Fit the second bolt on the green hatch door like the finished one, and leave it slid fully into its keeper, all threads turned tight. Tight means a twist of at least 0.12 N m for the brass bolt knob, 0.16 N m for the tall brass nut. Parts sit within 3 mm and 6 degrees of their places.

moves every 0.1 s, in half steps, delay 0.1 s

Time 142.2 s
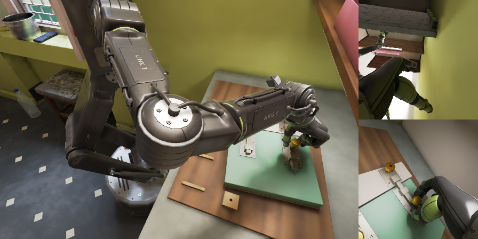C546 R586615336500600501597500523034t515522624i523571625m506571625r490540562l479539557e496552295 L466638478546428551424497564096t515512623i521394624m504394625r487393622l472396602e401608502

R504496498501436498500r500500502l500500502
R503498499500432500500r500500502
R501498503500422500500
R499498504500414500500
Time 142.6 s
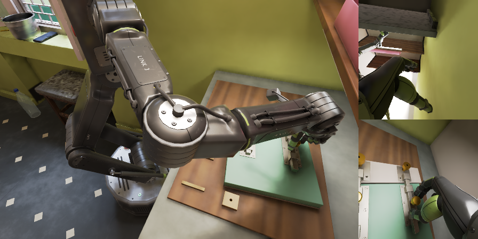C546 R586614335501600500575499566034t515522624i524571625m506571625r490540565l479539560e499557297 L466638478546428551424497564096t515512623i521394624m504394625r487393622l472396602e401608502

R501500503499408497500
R501498503499404497500
R501498503498404499500
R501496503498408499500
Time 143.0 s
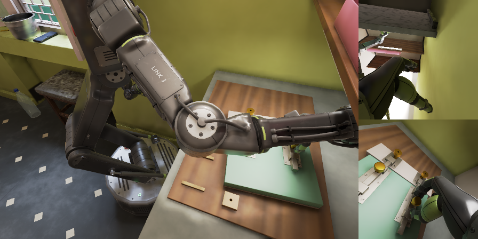C546 R586615335502600500517500599034t515522624i524571625m506571625r490540566l478539560e512568309 L466638478546428551424497564096t515512623i521394624m504394625r487393622l472396602e401608502

R499494502500440500500e553480550
hold
R495498497497498501500
hold
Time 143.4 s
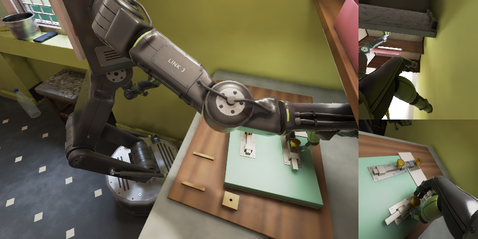C546 R587615336502600501472500596034t515522624i524571625m506571625r490540566l478539560e523565320 L467638479546428551424497564096t515512623i521394624m504394625r487393622l472396602e401608502

Rt500504500i500495500m500496500
R499496502498502499500
R499496502498504499500t500504500i500494500m500496500
R499498502500506500500t500503500i500496500m500496500
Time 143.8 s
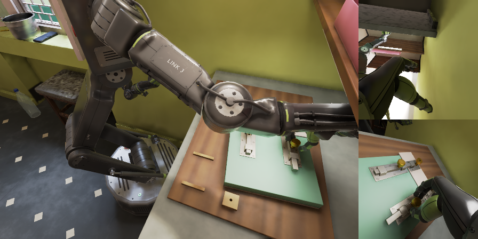C546 R586615336502600500473501596028t515525624i524567626m506568625r490540566l478539560e523566319 L467638478546428551424497564096t515512623i521394624m504394625r487393622l472396602e401608502

R499498502500506500500t500503500m500496500
R497498501500506500500t500503500
R497498501500510500500t500505499i499496499m500498499l500500499
R498498499500542500500t501514496i499492497m500494497r500501498l501500498
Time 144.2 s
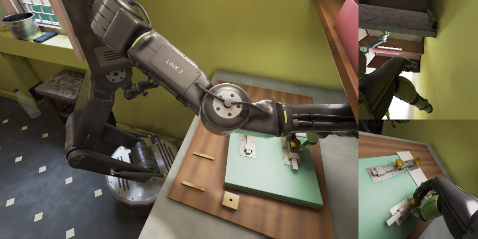C546 R586615336502600500477501597021t515528624i524564626m506565625r490540566l478539560e522566318 L466638478546428551424497564096t515512623i521394624m504394625r487393622l472396602e401608502

R498500499498582499500t503521493i498488496m499490496r500500497l501500497
R498498499500600500500t503516495i498491497m499492497r500500497
R497496501500600500500t503516495r500500497l501501497
R499496502500592500500r500500497e436434438
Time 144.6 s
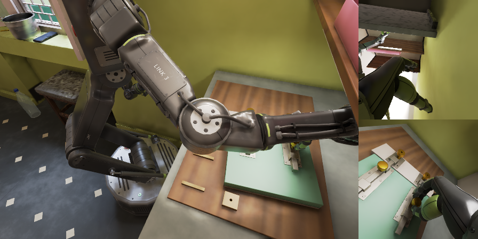C546 R586615335501600499528501596018t514530623i524562625m506564624r490540563l479539557e509566306 L466638478546428551424497564096t515512623i521394624m504394625r487393622l472396602e401608502

R499496504501582498500t503515495l501500498
R499496504501574498500t503514496i499492498r500501497l500500498
R499496504501568498500m500493498l500500498
R499498504500560500500t503513496r500501497l500500498
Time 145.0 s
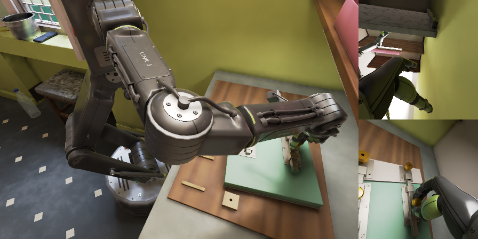C546 R586614336501600500580500561018t514530624i523562625m506564624r490540560l479539554e499549295 L466638478546428551424497564096t515512623i521394624m504394625r487393622l472396602e401608502

R499498504500556500500i499493498m500494498l500501498
R498498503500560500500t503510497i499495498m500495498r500501498
R498498503500566500500t503509497m500496498
R499498502500572500500t503508498r500501499l500501499
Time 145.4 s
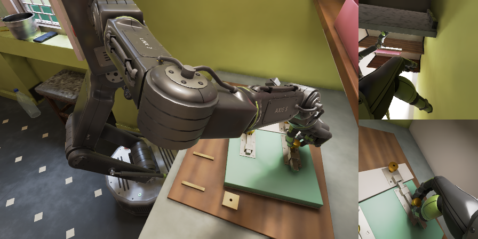C546 R586614337501600501598499521018t514530624i524562625m506564625r490541557l479540552e500542295 L466638478546428551424497564096t515512623i521394624m504394625r487393622l472396602e401608502

R499498502500584500500t503510498m500494498r499501499
R499498502500596500500t503514496i499492498m500492497
R499498502499602502500t503516495i499491497
R499498502499606502500t502516495i499490497m500491497
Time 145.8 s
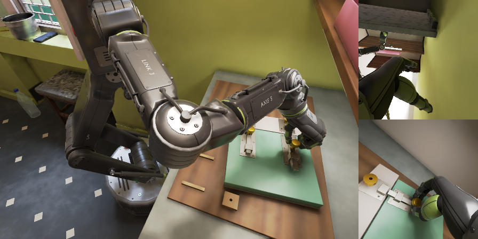C546 R586614336502600503592500460018t515530624i524562625m506564625r490543556l478541551e501562299 L466638478546428551424497564096t515512623i521394624m504394625r487393622l472396602e401608502

R498498506499584502500
R498498506498538503500t502514496i498491498
R497498505498510503500t502513496i498492498m500492497
Rt502510497i498494498m500494498
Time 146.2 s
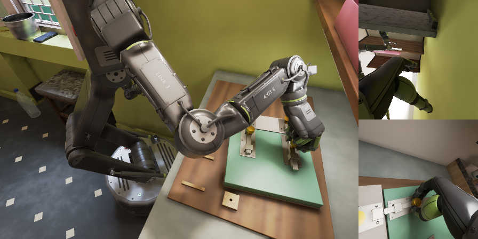C546 R587615336502600503556501417017t515530624i524562625m506564625r489543556l478541551e509576312 L467638478546428551424497564096t515512623i521394624m504394625r487393622l472396602e401608502

R496498502t502507499i499495499m500496499
R496498502m500495498
Rt501507498
R497498501500498500500t500503499i499497499m500498499
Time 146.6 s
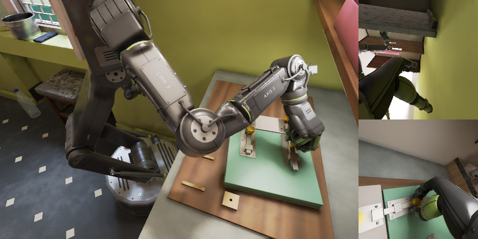C546 R586615336502600502555501417018t515530624i524562626m506564625r489543556l478541551e509577312 L467638478546428551424497564096t515512623i521394624m504394625r487393622l472396602e401608502

R496500499500496500500t500499500i500500499m500501500
R496500499500466500500t500498500i500503500m500503500e479472467
R496498499500424500500t500496500i500505500m500505500
R497498498502398501500t500493500i499508500m500506500r500498502l500499502
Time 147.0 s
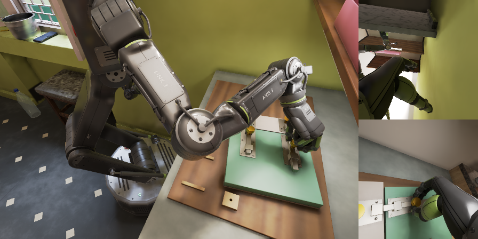C546 R586615336502600502571500429023t515528624i524565626m506566625r489543556l478541551e507574309 L467638479546428551424497564096t515512623i521394624m504394625r487393622l472396602e401608502

R497498501502394501500t500495500i499508499m500504500r500498506l501498505
R499494504500404500500i500504500r500500505l500499504
R501494506501418498500r500500503
R502496504501428498500i500499500r500500502l500500502
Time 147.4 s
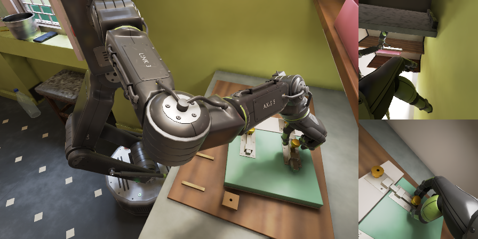C546 R586615336500600501600500496034t515522624i524573625m506571625r490541561l478540555e499553296 L466638478546428551424497564096t515512623i521394624m504394625r487393622l472396602e401608502

R502496501501434498500
R503496499501440498500i500499500r500500502
R503496499500446500500r500500502l501500502
R500496500500444500500r500500502e494562501
